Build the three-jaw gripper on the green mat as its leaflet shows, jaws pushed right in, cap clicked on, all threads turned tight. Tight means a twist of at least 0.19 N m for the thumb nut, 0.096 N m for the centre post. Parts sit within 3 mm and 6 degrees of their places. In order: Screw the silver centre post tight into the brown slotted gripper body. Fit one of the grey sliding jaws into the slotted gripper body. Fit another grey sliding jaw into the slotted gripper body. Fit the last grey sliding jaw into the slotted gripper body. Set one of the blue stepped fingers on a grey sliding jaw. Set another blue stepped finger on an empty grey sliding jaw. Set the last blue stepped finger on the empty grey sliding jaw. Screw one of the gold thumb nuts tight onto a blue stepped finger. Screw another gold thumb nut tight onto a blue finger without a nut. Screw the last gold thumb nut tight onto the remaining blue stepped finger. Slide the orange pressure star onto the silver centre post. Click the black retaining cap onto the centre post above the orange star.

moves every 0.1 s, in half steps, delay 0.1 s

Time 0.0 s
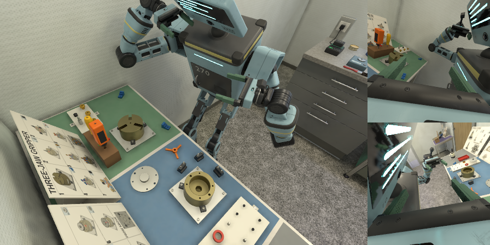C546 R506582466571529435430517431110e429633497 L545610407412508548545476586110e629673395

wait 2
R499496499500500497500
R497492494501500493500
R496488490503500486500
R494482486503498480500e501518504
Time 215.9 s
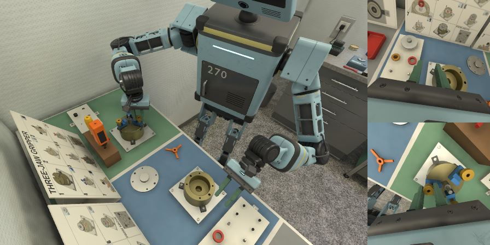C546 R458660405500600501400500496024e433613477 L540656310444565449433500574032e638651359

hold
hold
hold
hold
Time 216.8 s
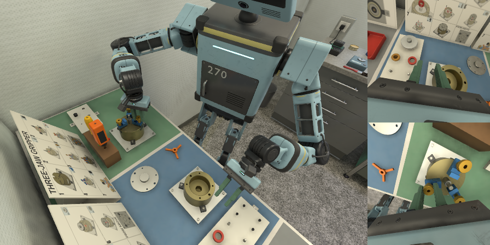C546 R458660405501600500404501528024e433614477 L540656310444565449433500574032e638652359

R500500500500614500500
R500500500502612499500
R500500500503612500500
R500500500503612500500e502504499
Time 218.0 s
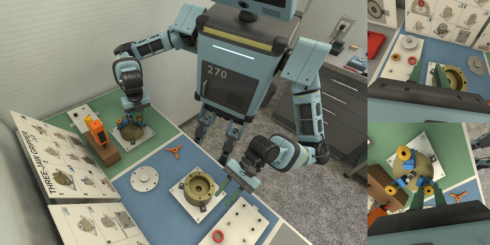C546 R458660405500600500594500533024e435621477 L540656310444565449433500574032e638651359

R501500502502612499500e502508499
R501500502502612499500
R501500502502612499500
R501500502502614499500
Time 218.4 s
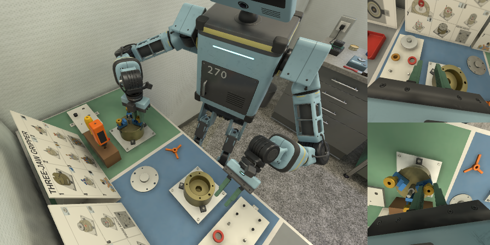C546 R458660405500600500588500452024e436623477 L540656310444565449433500574032e638652359

R501500502502614499500
R501500502502612499500
R501500502503614500500
R501500502503612500500
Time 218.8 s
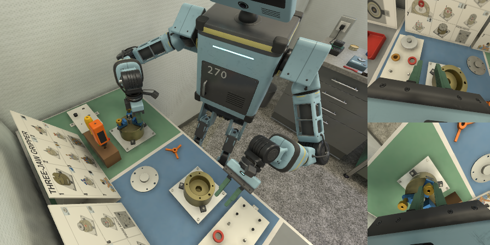C546 R458660405500600500523500403024e438627476 L540656310444565449433500574032e638652359

R501500502502614499500
R501500502502606499500e509514498
R501500502502566499500
R501500502502524499500
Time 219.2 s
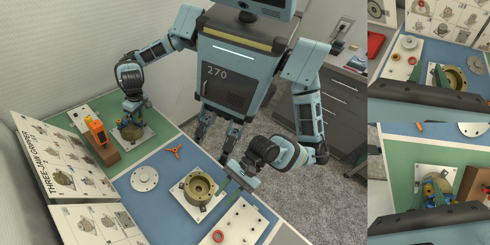C546 R458660405500600500445501416024e440631475 L540656310444565449433500574032e638652359

hold
hold
R501500502500454500510e479460507
R501498502500408500508e463426512
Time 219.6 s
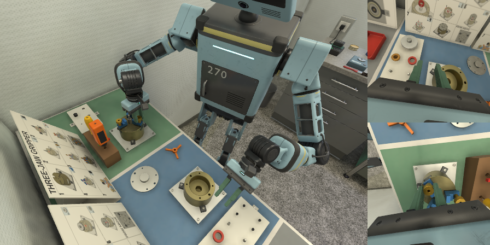C546 R458660405501600500436501423024e440631475 L540656310444565449433500574032e638652359

R498496501500390500500e471436509
R500500500499390498500
R499500498499390498500
R499500498500388500500
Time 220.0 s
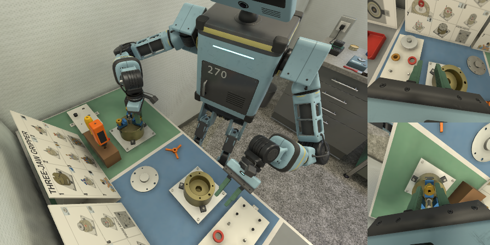C546 R458660406501600501504501400032e435620477 L540656310444565449433500574032e638652359

R500500500500388500500
R500500500500390500500
R500498500497390500500
R500500500499390498500
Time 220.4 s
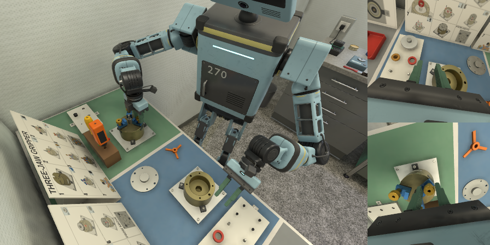C546 R458660406500600501577500436032e434618477 L540656310444565449433500574032e638652359

R500500500500390500500e494484499
R499500498498388501500
R500500500498390501500
R500500500500390500500
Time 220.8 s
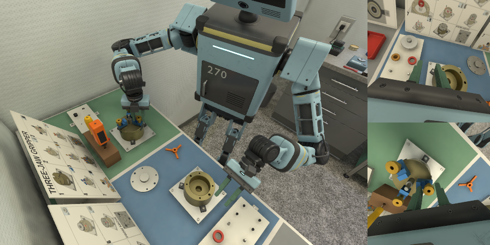C546 R458660405501600500597499522032e433615477 L540656310444565449433500574032e638652359

R500500500500388500500
R500500500500388500500
R500500500500390500500
R500498500500390500500
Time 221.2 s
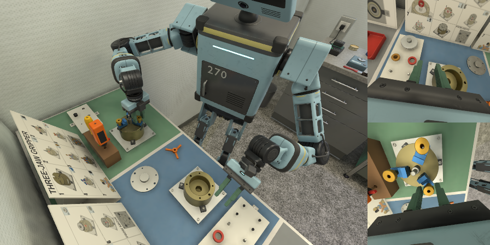C546 R458660406501600501558499581032e433614477 L540656310444565449433500574032e638652359

R500500500498390501500
R500500500497390500500
R500500500500388500500e496486501
R498500501500390500500
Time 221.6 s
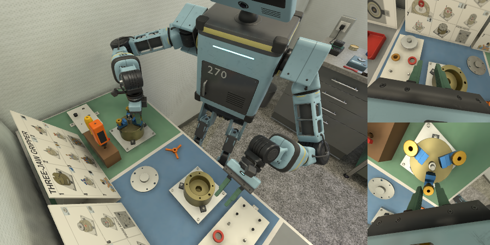C546 R458660406501600500480500598032e433613477 L540656310444565449433500574032e638652359

R500500500500390500500
R500500500500390500500
R500500500500390500500
R500500500499398498500
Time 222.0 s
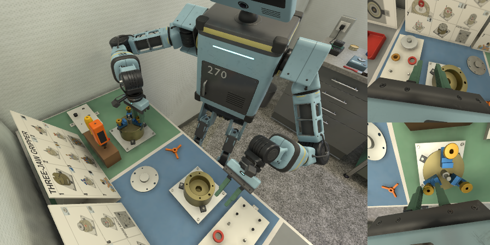C546 R458660406500600501414500552032e432610477 L540656310444565449433500574032e638652359

R500500500499434498500
R498500501500476500500
hold
hold
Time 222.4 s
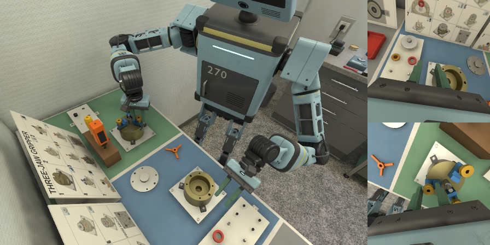C546 R458660406501600501400501505032e432610477 L540656310444565449433500574032e638652359

R500500500500546500481
R500500500500592500500
R502500499500612500500e502502499
R500500500500614500500
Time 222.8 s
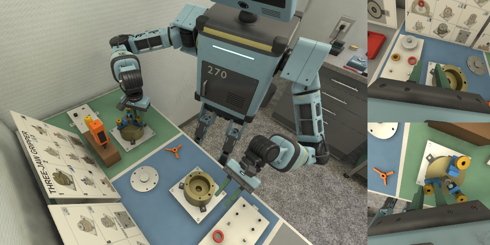C546 R458660406501600501407501537025e432611477 L540656310444565449433500574032e638652359

R499500498500612500500
R499500498501612502500
R498500501501612502500
R498500501500614500500
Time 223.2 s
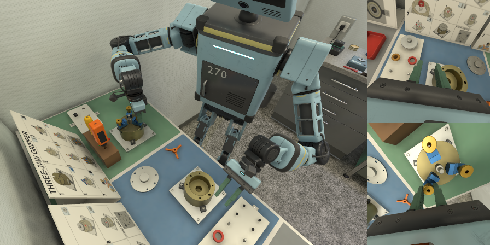C546 R458660406501600501464500593024e432612477 L540656310444565449433500574032e638651359

R498500501500612500500e500502500
R498500501501612502500
R498500501501614502500
R498500501503612500500
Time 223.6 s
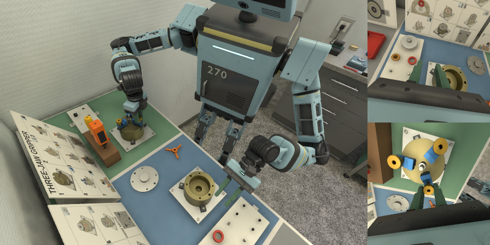C546 R458660405501600500546499589024e433613477 L540656310444565449433500574032e638652359

R498500501502612499500
R500500503501612502500
R500500503501612502500
R500500503503612500500e503504500
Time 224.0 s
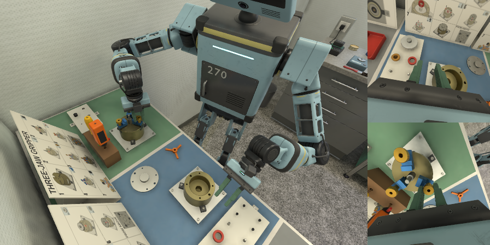C546 R458660405501600500597499526024e433616477 L540656310444565449433500574032e638652359

R500500503502612499500
R500500503502612499500
R501500502503612500500
R501500502503614500500
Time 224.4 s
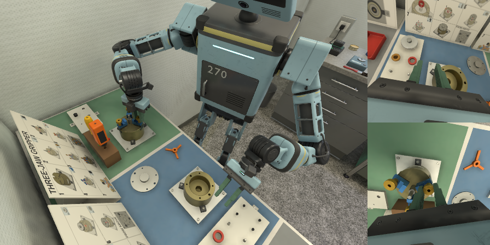C546 R458660405501600500584499446024e434617477 L540656310444565449433500574032e638651360

R501498502502614499500
R501498502500610500500e502506499
R501500502501610502500
R501498502503612500500
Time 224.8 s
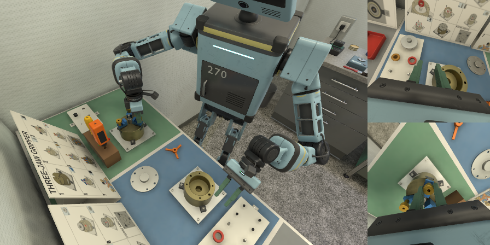C546 R458660405501600500517500401024e435620477 L540656310444565449433500574032e638651359

R501498502502614499500
R501498502502606499500
R501498502502566499500
R501500502500524500500
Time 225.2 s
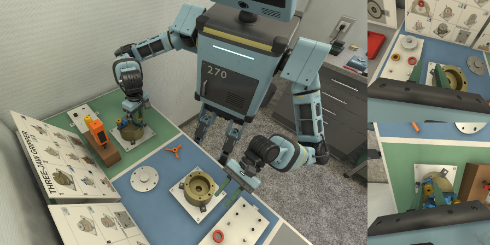C546 R458660405501600500440501420024e436623477 L540656310444565449433500574032e638652359

hold
hold
R500498500502454499510
R500498500502406499508e493482498
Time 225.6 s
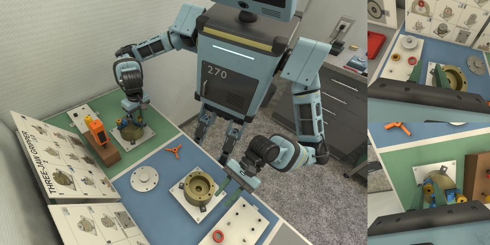C546 R458660406500600500434500425025e436623477 L540656310444565449433500574032e638652359

R500498500500388500500
R500500500498388501500
R500502500500386500500
R500500500500386500500
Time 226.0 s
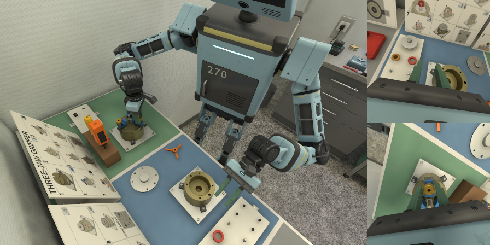C546 R458660406501600500500500400032e435620477 L540656310444565449433500574032e638651359

R500498500500388500500
R500500500500388500500
R500500500499388498500
R500500500499388498500e494484502
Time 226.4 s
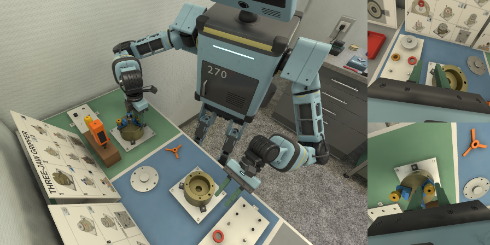C546 R458660406500600501575500433032e434618477 L540656310444565449433500574032e638651359

R500500500498388501500
R498498501498386501500
R500500500500386500500
R500500500500386500500
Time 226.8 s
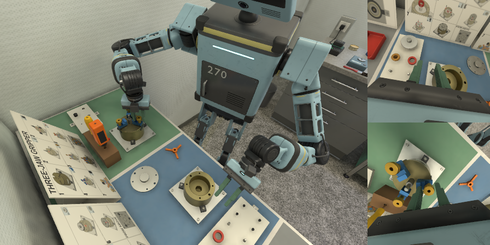C546 R458660406500600501599499510032e433615477 L540656310444565449433500574032e638652359

R500500500500388500500
R500500500500388500500
R500500500500388500500
R500500500497388500500
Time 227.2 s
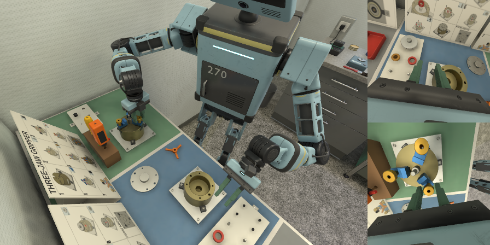C546 R458660406501600501559499581032e433614477 L540656310444565449433500574032e638652359

R500500500497388500500e497486503
R500500500500386500500
R499498498500386500500
R500500500500388500500
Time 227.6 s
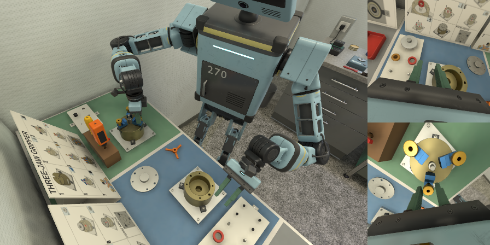C546 R458660406501600501469499595032e432611477 L540656310444565449433500574032e638651359

R500500500498388501500
R500500500498388501500
R500500500500386500500
R500500500500394500500
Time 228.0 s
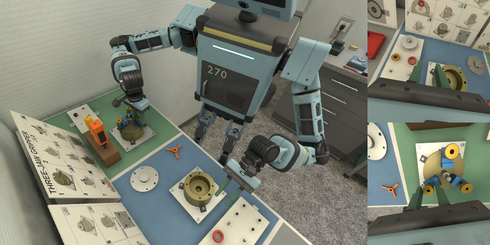C546 R458660406500600500414500551032e432611477 L540656310444565449433500574032e638652359

R500500500500434500500
R498500501500476500500
hold
hold
